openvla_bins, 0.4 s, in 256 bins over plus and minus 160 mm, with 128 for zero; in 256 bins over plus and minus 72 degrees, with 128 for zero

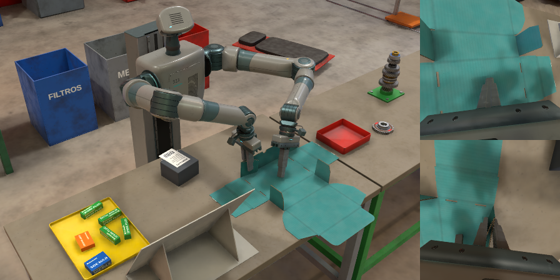R 160 110 1963, 11 76 64, -62 -45 65, 14. L 296 143 1965, -12 98 16, -74 2 -67, 0. Base. Camera 1266, -1 -82 -57

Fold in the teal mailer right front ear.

119 133 120 128 128 128 150 128 128 128 128 128 128 1 128 128 128
